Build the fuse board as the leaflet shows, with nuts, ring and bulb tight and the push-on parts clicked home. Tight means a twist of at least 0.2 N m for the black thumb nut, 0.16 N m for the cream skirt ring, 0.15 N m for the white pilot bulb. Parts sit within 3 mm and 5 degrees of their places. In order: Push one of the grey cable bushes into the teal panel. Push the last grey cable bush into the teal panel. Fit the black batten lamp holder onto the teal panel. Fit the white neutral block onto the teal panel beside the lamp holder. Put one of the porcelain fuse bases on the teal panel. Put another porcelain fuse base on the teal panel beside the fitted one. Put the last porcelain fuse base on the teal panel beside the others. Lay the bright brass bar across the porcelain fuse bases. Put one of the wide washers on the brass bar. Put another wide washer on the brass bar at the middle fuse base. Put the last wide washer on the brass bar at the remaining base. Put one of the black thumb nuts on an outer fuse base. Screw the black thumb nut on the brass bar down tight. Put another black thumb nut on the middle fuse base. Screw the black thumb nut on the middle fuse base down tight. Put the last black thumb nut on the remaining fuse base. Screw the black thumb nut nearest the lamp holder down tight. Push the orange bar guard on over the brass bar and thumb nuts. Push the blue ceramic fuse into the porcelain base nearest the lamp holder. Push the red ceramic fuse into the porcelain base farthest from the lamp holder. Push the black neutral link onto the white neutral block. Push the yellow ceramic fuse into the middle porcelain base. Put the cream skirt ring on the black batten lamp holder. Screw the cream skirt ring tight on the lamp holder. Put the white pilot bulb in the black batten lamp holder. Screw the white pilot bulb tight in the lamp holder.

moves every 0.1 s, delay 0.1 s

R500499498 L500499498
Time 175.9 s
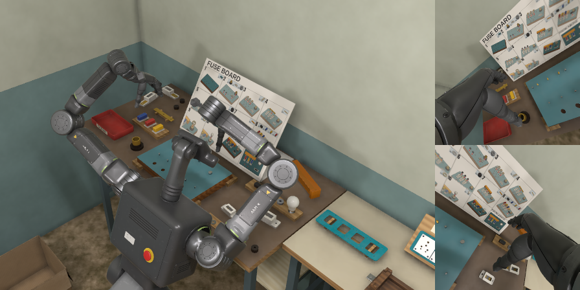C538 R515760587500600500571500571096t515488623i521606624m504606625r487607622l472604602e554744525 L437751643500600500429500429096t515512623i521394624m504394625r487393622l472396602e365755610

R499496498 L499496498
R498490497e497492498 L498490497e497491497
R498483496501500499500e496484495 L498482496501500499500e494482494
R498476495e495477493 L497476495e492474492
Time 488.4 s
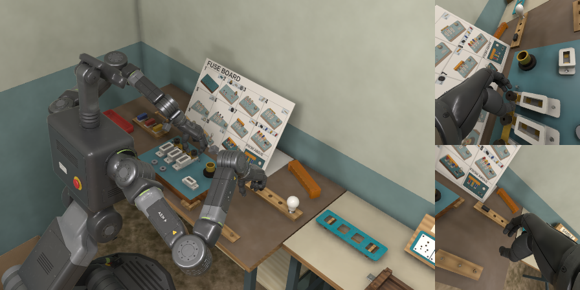C538 R531777542500600500575500566031t515524624i523569625m506570625r490540566l478539560e485759459 L481800624500600500400500507031t515476624i524430625m506430626r490460566l479461559e400735681

L500499499500446500500e538502478
L500499500500443500500
L500501500501440500500e546504466
L499503500501439501500e545506462
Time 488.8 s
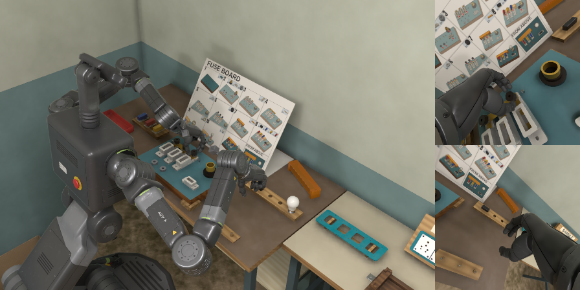C538 R531777542500600500575500566031t515524624i523569625m506570625r490540566l478539560e485759459 L481800624501600499423500436031t515476624i524430625m506430626r490460566l479461559e413738674

L499503500501444501500e539494461
L498501500501452501500t500499500m500501500e530491466
L498499500501466501500t500495500i500505500m500506500
L498499500t500495500
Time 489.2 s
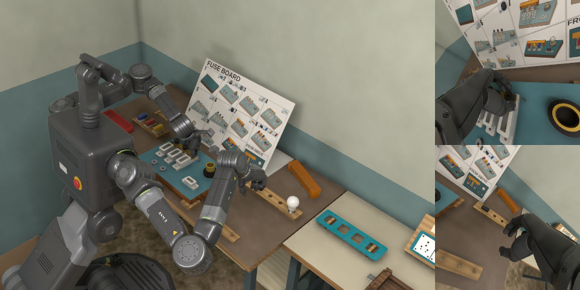C538 R531777542500600500575500566031t515524624i523569625m506570625r490540566l478539560e486758459 L481801624501600500486500401030t515475624i524430625m506431626r490460566l479461559e428737660

L499499501t500495500i500505500m500506500
Lt500495500i500505500m500501499
Lt500501500i500505500
Lt500501500i500505500
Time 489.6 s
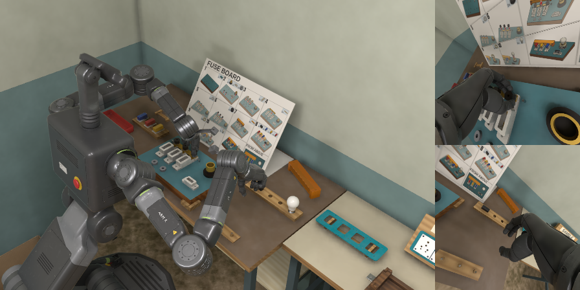C538 R530777542500600500575500566031t515524624i523569625m506570625r490540566l478539560e486758459 L481801624500600500493500400020t515471625i524437626m506435626r490460566l479461559e430738657

Lt500495499i499502500m500503500
L499499500500504500500t501489498i499504499m500505499r500500498l500500499e499494500
L499499500500518500500i499503498r500500497l501500497e493480505
L499499500500534500500t501490497i499505498m500505498r500500497
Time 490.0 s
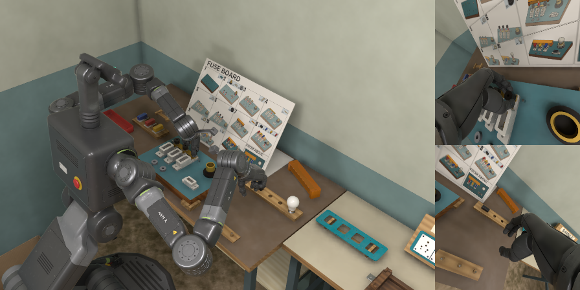C538 R531777542500600500575500566031t515524624i523569625m506570625r490540566l478539560e485758459 L481801624500600500488500401018t515470625i524438626m506436626r490460565l479461559e430737657

L498499501499548500500t500489497r500500497l501499497
L498499501499556500500m500505498r500500497
L499499501500560499500t500488497i499506498m500506498r500500497l500500498
L499499501500559499500t500487496r500500497l500500498e458498532
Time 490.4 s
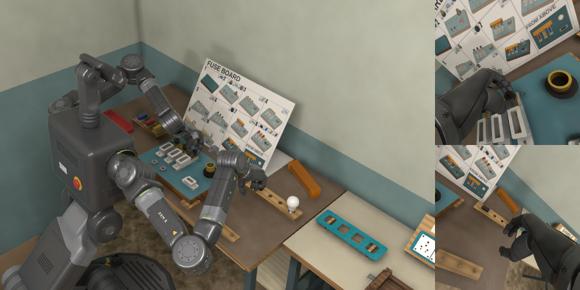C538 R531777542500600500575500566031t515524624i523569625m506570625r490540566l478539560e486758459 L481801624499600500435499424018t515470625i523438625m506436625r490460561l479460555e420731667

L499499502500557499500t500485496i499507498m500506498l500500498
L499499502500553500500r500499497l500499498e466497520
L499499502499546500500m499507497
L500499502499538500500l500499499
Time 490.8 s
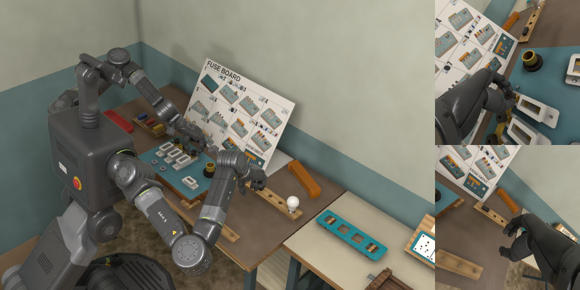C538 R530777542500600500575500566031t515524624i523569625m506570625r490540566l478539560e485759459 L481801623499600501400499503017t516470625i524439625m507437625r490459558l479460552e405730678

L500499502499534499500r499499499l500499499
L501499503499533499500
L501499503499533499500
L501499502499532500500t498485496r500498499e501530504
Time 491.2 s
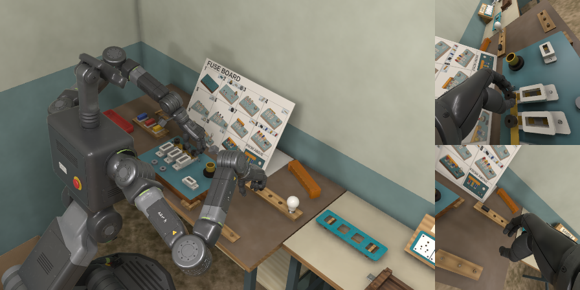C538 R530777542500600500575500566031t515524624i523569625m506570625r490540566l478539560e485759459 L481801624500600501414500550017t516470625i524439625m506437625r490458557l478459551e400730681

L501499502499532500500
L501499502499536500500
L502499502500543500500
L502499502500549500500
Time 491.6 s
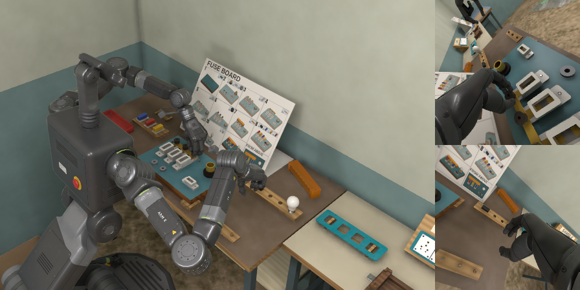C538 R530777542500600500575500566031t515524624i523569625m506570625r490540566l478539560e485758459 L481801624500600501448500585017t517469625i524438626m506437625r490457556l478458551e401742682

L502499502500554501500t497486495e539516476
L502499501500558501500
L502499500499560501500e549502461
L502499500499559501500t496487495
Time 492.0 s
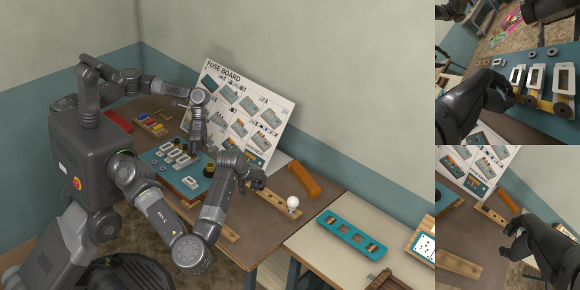C538 R530777542500600500575500566031t515524624i523569625m506570625r490540566l478539560e485759459 L481801624501600501522499597017t517469624i524438626m506437625r490457556l478458551e415749673

L502499500500552500500
L501499499500542500500t497491497i499506498m500505498e528495468
L501499499500524501500t499498500i500502500m500502500
L501498499500505501500t500501500i500499500m500499500
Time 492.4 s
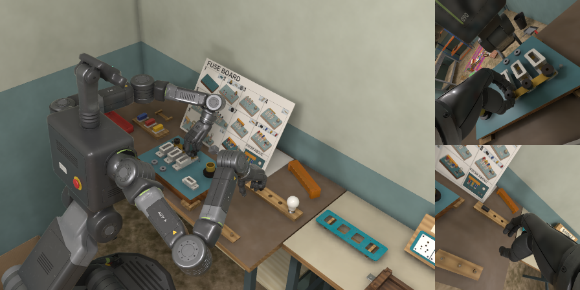C538 R531777542500600500575500566031t515524624i523569625m506570625r490540566l478539560e485759459 L481801624501600500578500562017t516469624i524437626m506436625r490457556l478458551e429749659

L500497499500483500500t500502500
L499496499500465500500t500502500i499499499m500499499
L499497501500451500500t500503500i499499499m500498499e470501533
L498497501500444500500t500505500i499495499m500495500r500501502l500501501
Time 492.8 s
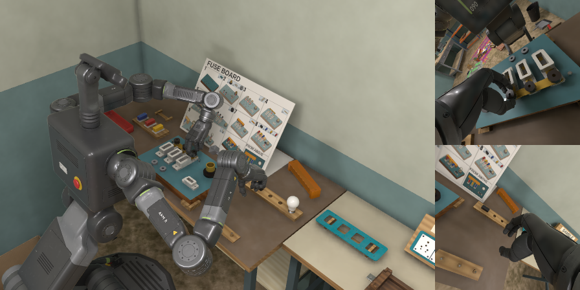C538 R531777542500600500575500566031t515524624i523569625m506570625r490540566l478539560e485758459 L482800624501600500556499583022t517471624i524434626m506434625r490457556l478458551e427749662

L498498501500440500500t499505500m500497500r500502504l500501503e456497537
L498498499499440500500r500503505l500501503
L498498499499444500500t499501500r500501506l501501506e460486526
L498499499499448500500i500501500e467473519
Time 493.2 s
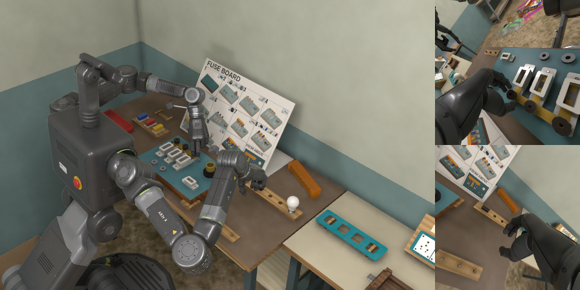C538 R531777542500600500575500566031t515524624i523569625m506570625r490540566l478539560e485758459 L482800624500600501477499597031t516476624i524429625m506431625r490460560l478460554e410748676

L498499500499455499500t499500500r500500504l501501504
L498499500499461499500l500500502e485465504
L499499500499466499500l500500501
L499499499499468500500r500500501
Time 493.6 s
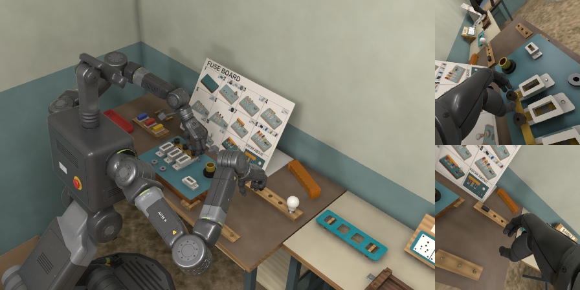C538 R531777542500600500575500566031t515524624i523569625m506570625r490540566l478539560e485759459 L481800624500600501425500566031t515476624i524430625m506431625r490460565l479461559e400736682

L498499499499468500500e501488497
L498499499500468500500e502511501
L499499501500467500500e504528503
L500499502500464500500
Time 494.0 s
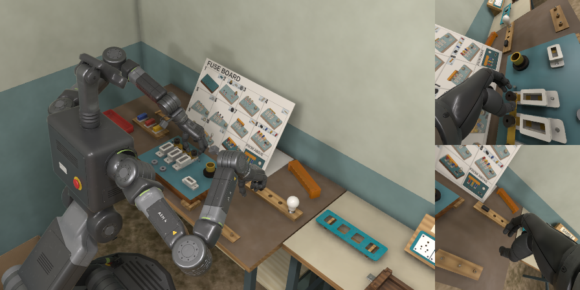C538 R531777542500600500575500566031t515524624i523569625m506570625r490540566l478539560e485759459 L481800624500600500404500527031t515476624i524430625m506431625r490460566l479461559e400731681

L500499501500457500500
L500499499500450500500
L500499499500445500500
L500500499501441500500e546503468
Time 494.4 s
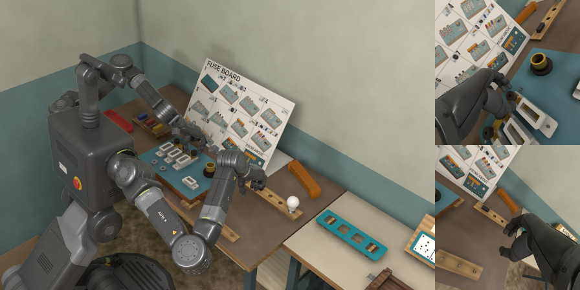C538 R531777542500600500575500566031t515524624i523569625m506570625r490540566l478539560e485759459 L481800624500600499406500465031t515476624i524430625m506431625r490460566l479461559e407737678

L500502500501439500500
L499503500501441501500e543502461
L498503500500447501500e535492463
L499500500501456501500t500498500i500502500m500502500
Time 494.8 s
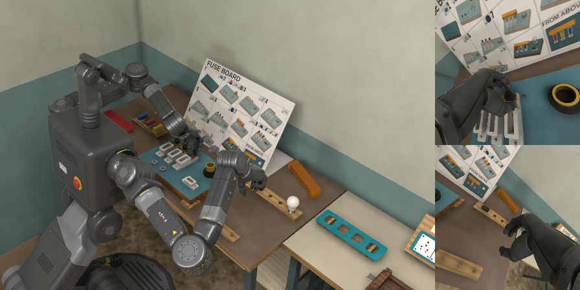C538 R531777542500600500575500566031t515524624i523569625m506570625r490540566l478539560e485758459 L481801624501600499462500407031t515476624i524430625m506431625r490460566l479461559e423739665

L499498500501473501500t500496500i500504500m500504500
L498499500500493501500t500496500e505496493
L499499501500516500500t500496500i500504500m501504500e494479504
L499499501500533500500t500496500i500504500m501504500
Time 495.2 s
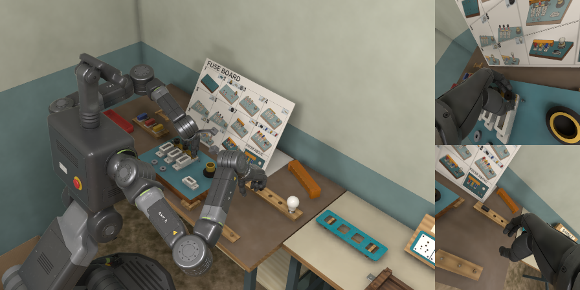C538 R531777542500600500575500566031t515524624i523569625m506570625r490540566l478539560e486758459 L481801624500600500490500401023t515472624i524434625m506434625r490460566l479461559e430737657

L498499501500547500500t500499500i500504500m500504500
L498499501500556500500t499501500i500504500m500499500
L498500501500559500500i500504500
L498500501500560500500t499495499i500501500m500502500e457497533
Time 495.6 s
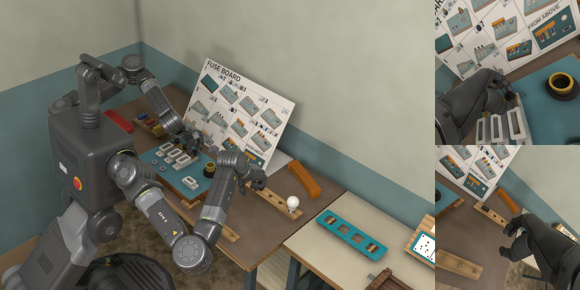C538 R531777542500600500575500566031t515524624i523569625m506570625r490540566l478539560e486758459 L481801624500600500437500422021t516473625i524438625m506436625r490460566l479461559e421731667

L498499500500558500500t500488498i499502499m500505499r500500498l500500498
L499498500500555500500t501485496i499505498m499507498r500500497e464497522
L499499501499548499500t500486496i499507497m499507497r500500497l501500497
L500499501499540499500t499486496i499509497m500508497r500500497e483495508
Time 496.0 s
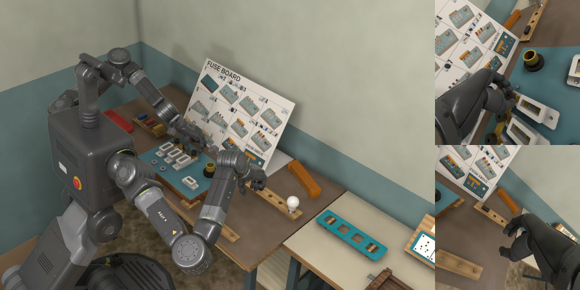C538 R530777542500600500575500566031t515524624i523569625m506570625r490540566l478539560e485758459 L481801624499600501400499501018t517470624i524438625m506437625r490460564l478461558e405730678

L500498501499535499500r500500497l501499498
L500498502499533499500i499508498r500500497l500500498
L501498502499533499500i499507498r500500497l500500498
L501498501499533499500e500532505
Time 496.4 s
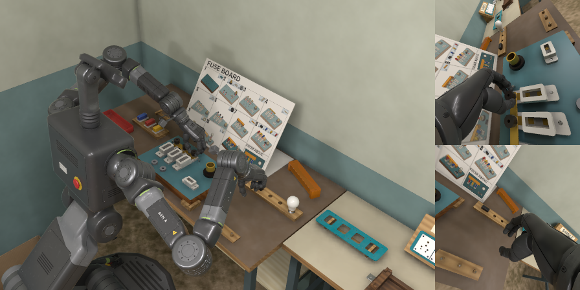C538 R531777542500600500575500566031t515524624i523569625m506570625r490540566l478539560e485759459 L481801624500600501413500549017t517470624i524439625m507437625r490460560l479460555e400729680

L501498501499533500500r500499497l500499498
L500498502500535500500
L501499502500542500500
L501499501500548500500t498486496r499499499l500499499
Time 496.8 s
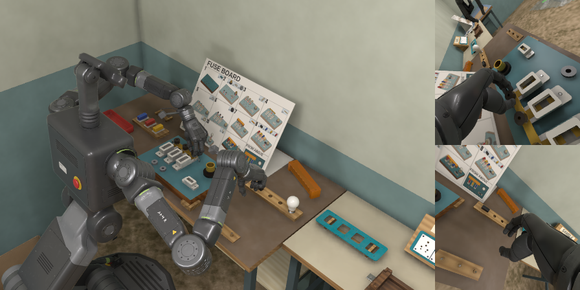C538 R530777542500600500575500566031t515524624i523569625m506570625r490540566l478539560e485758459 L481801624500600501440499580017t517470625i524439625m507437625r490459557l479460553e401741681

L501499501499554500500e538518477
L501499501499558500500
L501499501500560500500t497486496r500499499l500499499
L501499501500559500500e546498459
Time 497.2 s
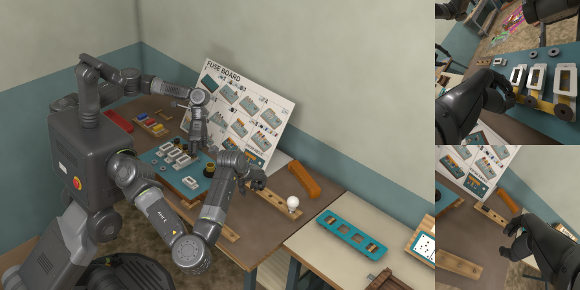C538 R530777542500600500575500566031t515524624i523569625m506570625r490540566l478539560e485759459 L481801624501600500520500598017t517470624i524438625m507437625r490458557l478458552e415749673

L501499500500554500500
L501498500500544501500t497490497i499506498m499506498
L501499500501526501500t499497499i499502499m500502499
L500499500501509500500t500501500i500499500m501500500
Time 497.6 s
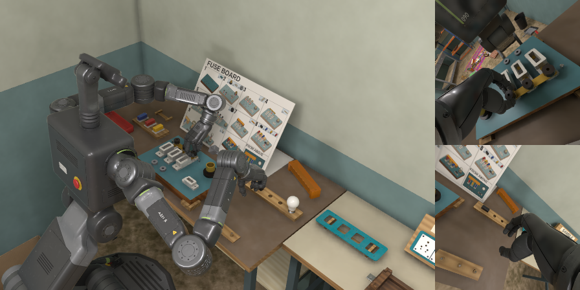C538 R531777542500600500575500566031t515524624i523569625m506570625r490540566l478539560e485758459 L481801624500600500578500562017t517469624i525437625m506436626r490458556l478458551e429749659

Lt500502500m500499500
Lt499503500i500499500m500499500
Lt499503500i500499500m500498500
Lt499505500i500495499m500495499r500501502l500501501
